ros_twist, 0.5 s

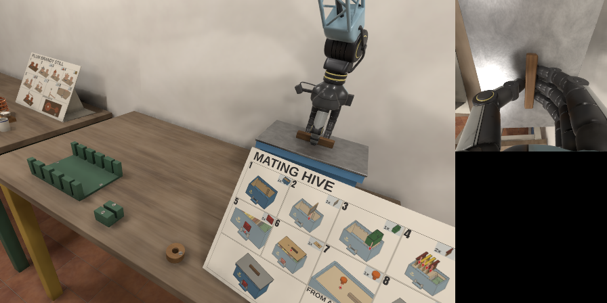R 579 -712 209, 6 -3 -100, 92 -38 7, 17, tips 0 -23 175, 30 18 178, 0 18 178, -30 17 178. Base. Camera -165 -458 514, 87 3 -49, 10 -99 11

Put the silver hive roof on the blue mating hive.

twist: {linear: {x: 0.001, y: -0.001, z: 0.000}, angular: {x: 0.00, y: 0.00, z: 0.00}}
gripper: {position: 0.046}
thumb: {thumb_x: 0.000, thumb_y: -0.035, thumb_z: 0.002}
index: {index_x: 0.000, index_y: 0.029, index_z: 0.001}
middle: {middle_x: 0.000, middle_y: 0.029, middle_z: 0.000}
ring: {ring_x: 0.000, ring_y: 0.029, ring_z: 0.000}
cmd_vel: {linear: {x: 0.000, y: 0.000}, angular: {z: 0.000}}
